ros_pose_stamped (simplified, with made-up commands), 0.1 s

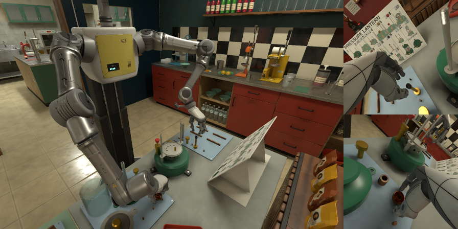R 619 -202 26, 0 0 -100, -24 97 0, 29, tips 14 20 134, 16 82 135, 7 47 80, -11 44 71. L 548 197 137, 0 0 -100, -100 0 0, 32, tips 15 -26 134, 25 -75 135, 7 -75 135, -11 -44 72. Base. Camera 980 -506 700, -59 65 -48, 74 67 0
right_pose: {position: {x: 0.6188, y: -0.2015, z: 0.0256}, orientation: {x: -0.123, y: 0.992, z: 0.000, w: 0.000}}
right_gripper: {position: 0.0288}
right_thumb: {thumb_x: 0.0135, thumb_y: 0.0198, thumb_z: 0.1342}
right_index: {index_x: 0.0162, index_y: 0.0822, index_z: 0.1353}
right_middle: {middle_x: 0.0070, middle_y: 0.0474, middle_z: 0.0797}
right_ring: {ring_x: -0.0105, ring_y: 0.0436, ring_z: 0.0712}
left_pose: {position: {x: 0.5482, y: 0.1970, z: 0.1371}, orientation: {x: -0.706, y: 0.708, z: 0.000, w: 0.002}}
left_gripper: {position: 0.0325}
left_thumb: {thumb_x: 0.0146, thumb_y: -0.0264, thumb_z: 0.1345}
left_index: {index_x: 0.0255, index_y: -0.0753, index_z: 0.1355}
left_middle: {middle_x: 0.0071, middle_y: -0.0749, middle_z: 0.1351}
left_ring: {ring_x: -0.0110, ring_y: -0.0436, ring_z: 0.0716}
base: {forward: 0.0000, left: 0.0000, turn_left: 0.000}

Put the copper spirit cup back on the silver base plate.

right_gripper: {position: 0.0217}
right_thumb: {thumb_x: 0.0145, thumb_y: 0.0248, thumb_z: 0.1342}
right_index: {index_x: 0.0162, index_y: 0.0772, index_z: 0.1353}
right_ring: {ring_x: -0.0104, ring_y: 0.0437, ring_z: 0.0704}
left_pose: {position: {x: 0.5490, y: 0.1971, z: 0.1231}, orientation: {x: -0.709, y: 0.705, z: 0.001, w: 0.001}}
left_thumb: {thumb_x: 0.0143, thumb_y: -0.0271, thumb_z: 0.1338}
left_index: {index_x: 0.0257, index_y: -0.0746, index_z: 0.1354}
left_middle: {middle_x: 0.0069, middle_y: -0.0752, middle_z: 0.1354}
left_ring: {ring_x: -0.0110, ring_y: -0.0436, ring_z: 0.0717}
